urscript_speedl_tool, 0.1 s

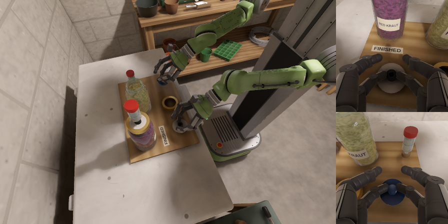R -53 503 509, -76 60 -26, -32 0 95, 34, tips 18 -25 147, 18 25 147, -18 14 144, -18 -14 144. L 26 537 284, -75 60 -29, -37 0 93, 36, tips 18 26 147, 18 -26 147, -18 -16 145, -18 15 145. Base. Camera 586, -3 85 53, 100 3 0

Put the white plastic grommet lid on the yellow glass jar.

speedl(in_tool([0.167, -0.061, -0.087, 0.14, -0.01, -0.11]), a=5) # right
rq_move(185) # right
set_thumb([0.000, 0.000, 0.000]) # right
set_index([0.000, 0.000, 0.000]) # right
set_middle([0.000, 0.000, 0.000]) # right
set_ring([0.000, 0.000, 0.000]) # right
speedl(in_tool([0.000, 0.000, 0.000, 0.00, 0.00, 0.00]), a=5) # left
rq_move(181) # left
set_thumb([0.000, 0.000, 0.000]) # left
set_index([0.000, 0.000, 0.000]) # left
set_middle([0.000, 0.000, 0.000]) # left
set_ring([0.000, 0.000, 0.000]) # left
set_base([0.000, 0.000, 0.00])
